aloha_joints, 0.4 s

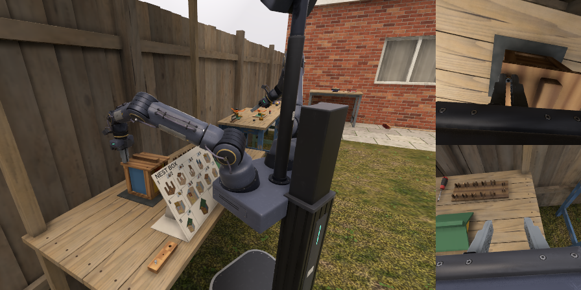R joints 1 19 -48 93 60 57 75, 516 -432 368, 70 33 -64, 43 -90 0, 50. L joints 35 54 31 54 -45 75 -152, 587 440 200, 0 0 -100, 54 -84 0, 7. Torso joints 582. Base. Camera -452 668 641, 73 -59 -35, -62 -78 0
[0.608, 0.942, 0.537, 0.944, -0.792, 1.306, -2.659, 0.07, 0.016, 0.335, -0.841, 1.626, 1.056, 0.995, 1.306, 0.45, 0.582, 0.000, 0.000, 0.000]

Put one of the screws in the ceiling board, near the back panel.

[0.641, 0.957, 0.612, 0.951, -0.853, 1.317, -2.915, 0.20, 0.017, 0.335, -0.841, 1.627, 1.057, 0.995, 1.305, 0.45, 0.582, 0.000, 0.000, 0.000]
